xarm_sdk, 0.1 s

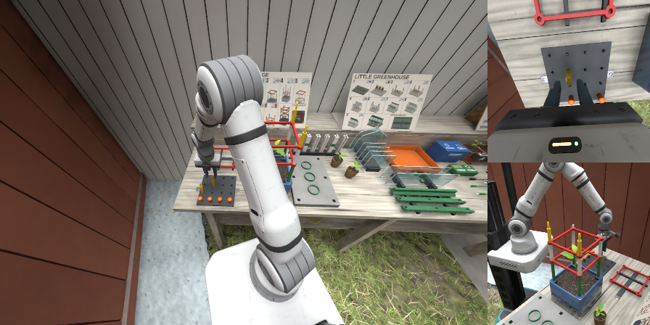R 516 126 105, -1 0 -100, -35 -94 0, 31. Base. Head -18 48. Camera -1 126 735, 64 -21 -74, -31 -95 0
arm.set_servo_cartesian([516.5, 125.9, 104.6, 179.8, 0.3, -20.2])
arm.set_gripper_position(239)
base.move(0.0, 0.0, 0.0)
head.move(-17.9, 47.9)

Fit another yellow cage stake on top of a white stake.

arm.set_servo_cartesian([515.9, 125.6, 76.5, 179.8, 0.3, -20.2])
head.move(-17.8, 48.0)
